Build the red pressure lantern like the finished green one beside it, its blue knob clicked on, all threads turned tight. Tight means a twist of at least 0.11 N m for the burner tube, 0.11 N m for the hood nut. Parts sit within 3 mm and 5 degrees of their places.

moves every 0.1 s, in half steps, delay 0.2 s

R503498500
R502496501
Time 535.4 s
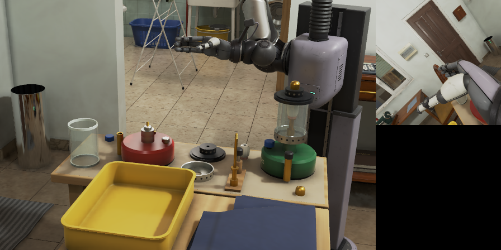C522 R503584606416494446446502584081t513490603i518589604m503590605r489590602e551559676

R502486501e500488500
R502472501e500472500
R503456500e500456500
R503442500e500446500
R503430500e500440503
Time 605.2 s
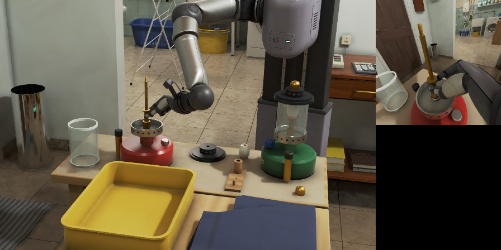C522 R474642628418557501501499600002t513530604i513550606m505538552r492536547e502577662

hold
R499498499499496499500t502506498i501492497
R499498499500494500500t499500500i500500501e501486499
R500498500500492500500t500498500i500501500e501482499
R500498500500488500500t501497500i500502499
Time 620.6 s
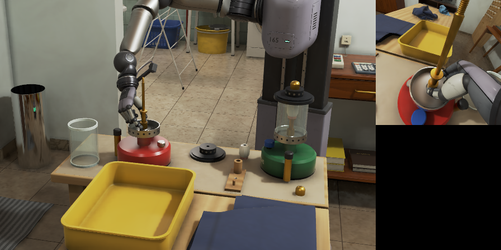C522 R470649627550584481448512415010t512523604i513553605m505537556r492535550e479564712

R503498506499574501500t502508498i500492497m500500499r500501498
R503498506500574503500t503509498i501491497m500500498e544422407
R503496506500574503500t503510497i501490497
R503496506501574501500t503511497i502489497m500501498r499500499
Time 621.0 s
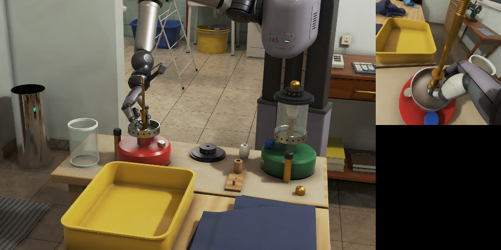C522 R471649627540584462419512443009t512523604i513553605m505537555r492535549e483552703

R503498506501574501500
R503498506501574501500
R504498504500574503500i501490497r500501499
R506498503500574503500
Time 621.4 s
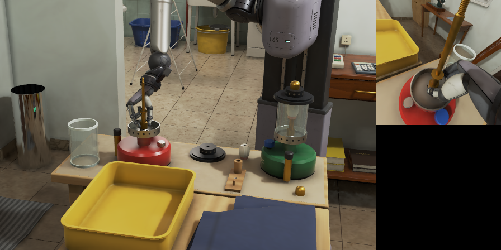C522 R471649627521584450403513480009t512523604i513552605m505538553r491536547e492544687

R506498503501574501500
R507496501501574501500
R507496501500574500500
R508496500500574500500
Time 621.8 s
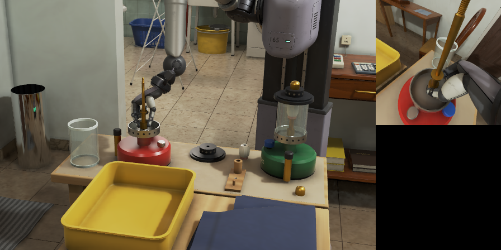C522 R471649627502584446402512515010t513522604i513551605m505538553r491537547e500542676

R507496498500574500500
R507498498500574500500
R507498498500574500500
R508498497500574500500t505513497i501493498
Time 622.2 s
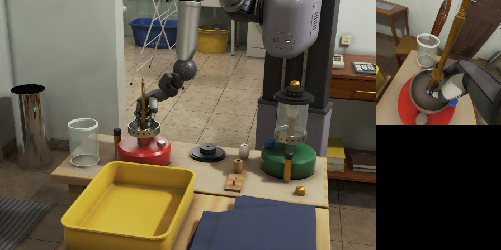C522 R471649628477584451419511558010t512522604i513551605m505538553r491537547e511543665

R507498495499574499500
R507498495499574499500
R507498495499574499500
R505498494499574499500
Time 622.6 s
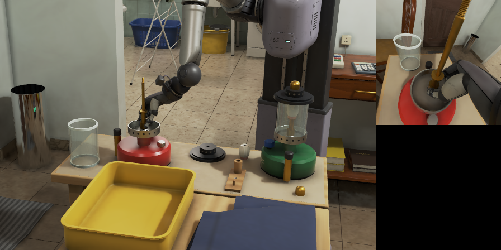C522 R471649628459584464449511585010t512522604i513551605m505538553r491537547e511549661

R504498496499568499500
R504498496499556499500
R503498497499540499500
hold
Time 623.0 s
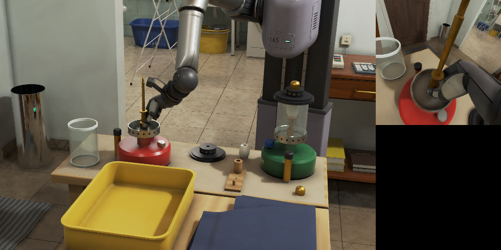C522 R471649627448584483486512598010t512523604i513552605m505538553r491537547e510556659

R500498500500510500500
hold
hold
hold
